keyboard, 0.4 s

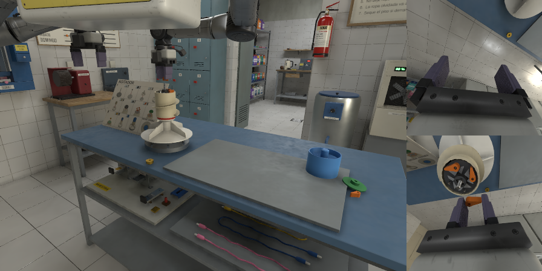R -161 80 988, 0 100 0, 82 0 -58, 30. L -418 28 887, 0 100 0, 96 0 -29, 94. Base. Camera 404, 0 33 95, 100 -1 0

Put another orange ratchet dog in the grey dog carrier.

R> a18 f30 w2 e3 x3
